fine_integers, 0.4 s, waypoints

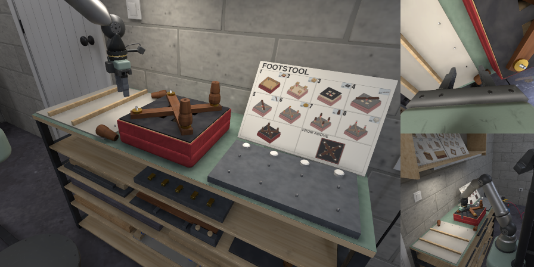R 494 -199 151, 0 0 -100, -40 -91 0, 54. Base. Camera -89 -864 457, 75 42 -51, 49 -87 2
49376,-19885,15081,-30735,6500,60,5355,0,0,0

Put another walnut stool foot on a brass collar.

46280,-20687,13418,-31283,-2673,99,5355,-3,-17,0
